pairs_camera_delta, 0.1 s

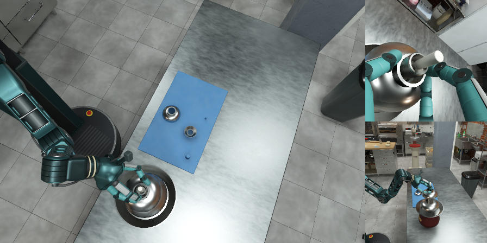R -136 223 738, 65 67 35, -43 71 -56, 33, tips 0 -48 155, 6 3 150, -17 10 155. Base. Camera 2019, 6 -34 -94

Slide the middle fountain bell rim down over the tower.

position x=+1 y=+5 z=+12 rotation rx=+0.1 ry=+0.0 rz=+0.0 grip=-16 thumb thumb_x=+0 thumb_y=-7 thumb_z=-6 index index_x=-5 index_y=-3 index_z=-2 middle middle_x=+11 middle_y=-6 middle_z=-5 | base forward=+0 left=+0 turn_left=+0.0
